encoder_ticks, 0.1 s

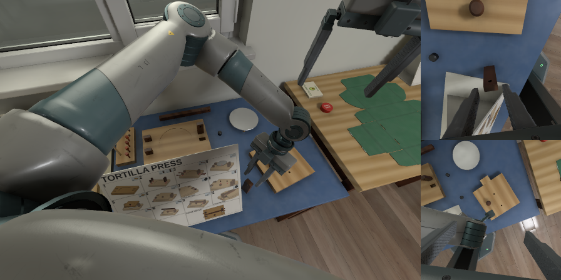R joints 112 38 -86 115 -67 98 -101, 498 -158 476, 0 0 -100, 0 -100 0, 128. L joints 90 -3 -117 101 102 -71 62, 390 -64 128, -25 18 -95, -60 -80 0, 44. Torso joints 767. Base. Head 16 57. Camera 123 17 738, 52 15 -84, 27 -96 0
3323,2479,1065,3355,1286,3161,902,128,3076,2013,717,3198,3211,1241,2753,44,767,0,0,2048,2228,2697

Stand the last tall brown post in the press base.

3323,2479,1065,3355,1286,3161,901,128,3058,2010,703,3190,3198,1247,2759,44,767,0,0,2048,2227,2697
